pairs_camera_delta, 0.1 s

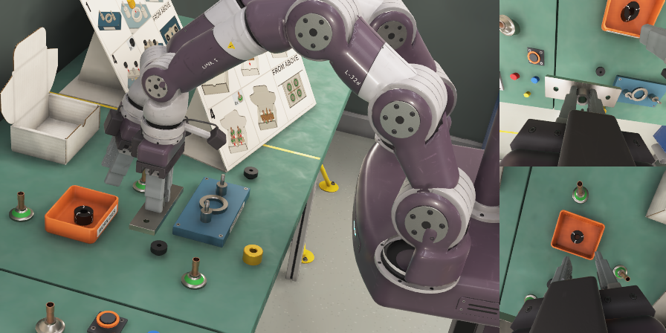R -253 6 1531, -43 79 44, -23 -57 79, 45. L -153 54 1387, -12 84 52, 27 -48 84, 24. Base. Camera 948, 12 -84 -52

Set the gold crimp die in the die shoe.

R: position x=+53 y=-9 z=+14 rotation rx=+0.8 ry=-1.9 rz=-1.5 | L: position x=+0 y=-1 z=-1 rotation rx=+0.0 ry=+0.0 rz=+0.1 grip=-23 | base forward=+0 left=+0 turn_left=+0.0
